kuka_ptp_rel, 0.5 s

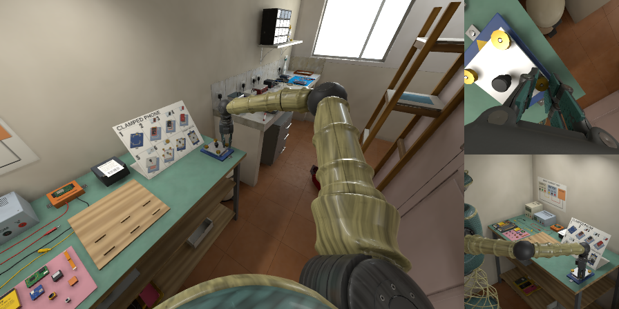R joints 112 48 50 79 109 71 54, 858 -448 58, 0 0 -100, -53 -85 0, 22. Torso joints 594. Base. Camera 124 -45 635, 67 -40 -62, -51 -86 0

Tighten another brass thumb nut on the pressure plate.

PTP_REL {A1 1.76, A2 -1.37, A3 -3.50, A4 -0.20, A5 2.17, A6 -1.26, A7 34.44}
GRIP(13.1)
